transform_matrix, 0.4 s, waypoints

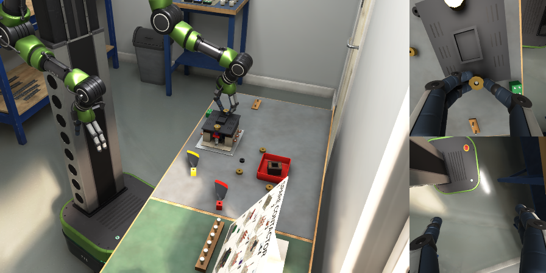R 175 -201 888, 4 -2 -100, 100 -5 4, 126, tips 0 -75 146, 12 74 147, -12 74 147. L 430 318 861, 6 -1 -100, -100 1 -6, 16, tips 0 17 144, 12 -17 146, -12 -16 146. Base. Camera 1188 -874 1732, -48 66 -58, 80 60 2
right matrix: 0.052 0.998 0.042 0.175 0.999 -0.051 -0.015 -0.201 -0.013 0.043 -0.999 0.888; gripper: 0.126; thumb: 0.000 -0.075 0.146; index: 0.012 0.074 0.147; middle: -0.012 0.074 0.147
left matrix: -0.011 -0.998 0.055 0.430 -1.000 0.011 -0.008 0.318 0.007 -0.056 -0.998 0.861; gripper: 0.016; thumb: 0.000 0.017 0.144; index: 0.012 -0.017 0.146; middle: -0.012 -0.016 0.146
base: 0.000 0.000 0.000

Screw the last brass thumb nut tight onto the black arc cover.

right matrix: 0.052 0.998 0.042 0.175 0.999 -0.051 -0.014 -0.201 -0.012 0.042 -0.999 0.888
left matrix: -0.903 -0.428 0.019 0.431 -0.429 0.902 -0.049 0.320 0.004 -0.052 -0.999 0.861; gripper: 0.001; thumb: 0.000 0.002 0.138; index: 0.012 -0.006 0.142; middle: -0.012 -0.004 0.142
